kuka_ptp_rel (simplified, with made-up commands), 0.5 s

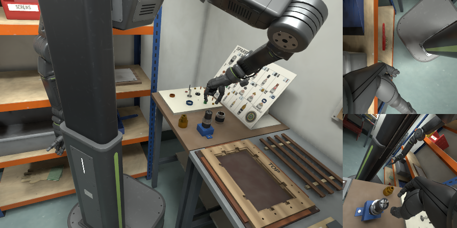R joints -22 77 -21 111 105 -54 -103, 243 -313 954, 2 3 -100, -27 96 2, 16, tips 13 20 105, 13 60 106, 5 36 62, -8 34 55, -18 33 50. L joints -25 9 -8 32 10 -25 11, -111 273 625, -81 -5 -58, -56 -18 81, 81, tips 13 10 103, 18 -89 104, 3 -90 105, -11 -90 102, -24 -88 86. Torso joints 926. Base. Camera -521 -512 1375, 75 37 -55, 49 -87 9

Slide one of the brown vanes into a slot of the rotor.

R: PTP_REL {A1 21.01, A2 -15.86, A3 -5.46, A4 -10.95, A5 -10.32, A6 -9.20, A7 15.60}
R: GRIP(6.0)
R: SET_thumb({thumb_x 0.1, thumb_y 2.2, thumb_z -0.9})
R: SET_index({index_x 0.7, index_y -6.6, index_z -1.0})
L: PTP_REL {A1 0.03, A2 0.00, A3 0.00, A4 -0.06, A5 0.03, A6 0.03, A7 -0.03}
